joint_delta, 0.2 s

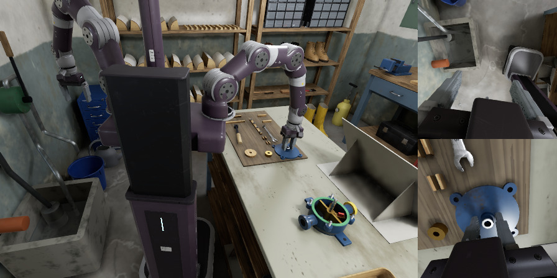R joints 61 55 28 77 -1 19 -77, 259 -555 38, 0 -1 -100, 29 -96 1, 32. L joints 60 13 28 102 0 37 -60, 239 498 263, 0 0 -100, 0 -100 0, 94. Torso joints 805. Base. Camera -704 -206 716, 82 6 -56, 8 -100 2

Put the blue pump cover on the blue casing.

R500500500500499501500468 B500500500
